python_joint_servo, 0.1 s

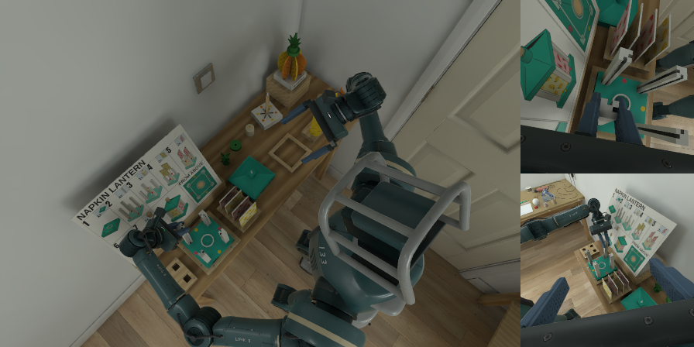R joints 74 61 -7 139 -71 91 26, 300 -171 501, 57 62 -53, 78 -62 11, 110. L joints 64 24 -52 57 -86 95 -76, 548 118 159, -24 -57 -78, -96 26 10, 19. Torso joints 435. Base. Camera 205 239 1247, 17 -35 -92, -90 -44 1
right.servo_j([1.292, 1.064, -0.114, 2.426, -1.242, 1.581, 0.453])
right.gripper.move(0.110)
left.servo_j([1.121, 0.414, -0.915, 0.995, -1.495, 1.667, -1.325])
left.gripper.move(0.019)
torso.move(0.435)
base.move(0.000, 0.000, 0.000)

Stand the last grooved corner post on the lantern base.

right.servo_j([1.292, 1.064, -0.115, 2.426, -1.242, 1.581, 0.453])
left.servo_j([1.110, 0.421, -0.906, 1.003, -1.488, 1.653, -1.338])
left.gripper.move(0.000)
